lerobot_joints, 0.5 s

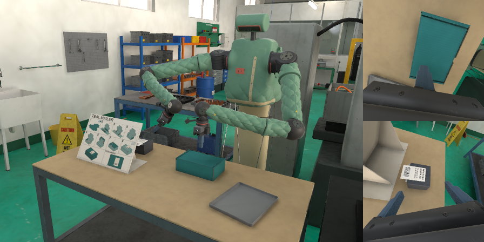R joints 70 58 -95 116 50 -116 124, 634 -422 202, -3 -70 -71, -89 -30 33, 105. L joints 51 19 -63 98 54 -103 -25, 730 -48 177, 0 -1 -100, -100 1 0, 0. Torso joints 853. Base. Camera 2020 575 745, -83 -48 -29, -51 86 2
{"right_j1.pos": 70.4, "right_j2.pos": 57.8, "right_j3.pos": -95.0, "right_j4.pos": 116.4, "right_j5.pos": 50.2, "right_j6.pos": -115.7, "right_j7.pos": 123.7, "right_grip.pos": 96, "left_j1.pos": 51.4, "left_j2.pos": 19.1, "left_j3.pos": -63.4, "left_j4.pos": 97.7, "left_j5.pos": 54.4, "left_j6.pos": -103.5, "left_j7.pos": -25.2, "left_grip.pos": 0, "t1.pos": 853.2, "forward.pos": 0.0, "left.pos": 0.0, "turn_left.pos": 0.0}

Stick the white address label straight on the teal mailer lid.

{"right_j1.pos": 76.4, "right_j2.pos": 51.6, "right_j3.pos": -107.5, "right_j4.pos": 100.5, "right_j5.pos": 58.5, "right_j6.pos": -112.9, "right_j7.pos": 128.9, "right_grip.pos": 96, "left_j1.pos": 51.4, "left_j2.pos": 19.2, "left_j3.pos": -63.4, "left_j4.pos": 98.0, "left_j5.pos": 54.4, "left_j6.pos": -103.5, "left_j7.pos": -25.1, "left_grip.pos": 0, "t1.pos": 853.1, "forward.pos": 0.1, "left.pos": -0.1, "turn_left.pos": 0.0}
